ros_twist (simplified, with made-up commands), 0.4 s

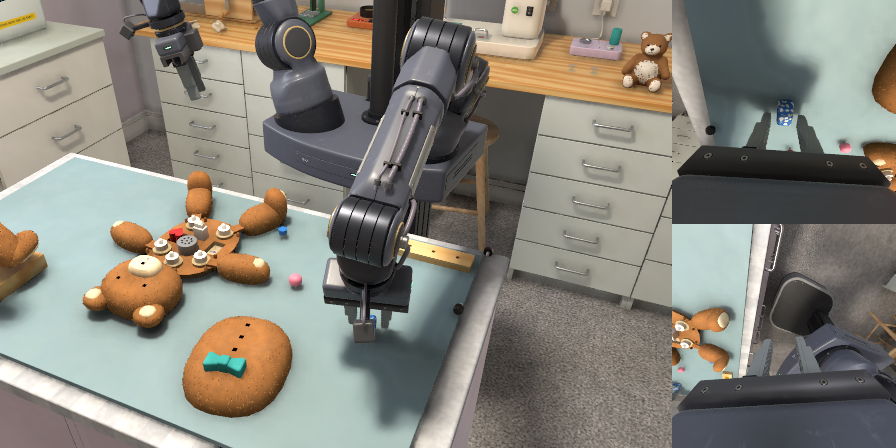R 302 -254 184, -13 22 -97, -87 -50 0, 33. L 570 298 42, -35 -14 -93, 37 -93 0, 36. Base. Camera 1127 583 625, -71 -43 -56, -52 85 0

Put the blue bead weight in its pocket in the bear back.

right_twist: {linear: {x: 0.000, y: 0.000, z: 0.000}, angular: {x: 0.00, y: 0.00, z: 0.00}}
right_gripper: {position: 0.033}
left_twist: {linear: {x: 0.000, y: -0.002, z: 0.001}, angular: {x: -0.01, y: 0.00, z: 0.00}}
left_gripper: {position: 0.000}
cmd_vel: {linear: {x: 0.000, y: 0.000}, angular: {z: 0.000}}
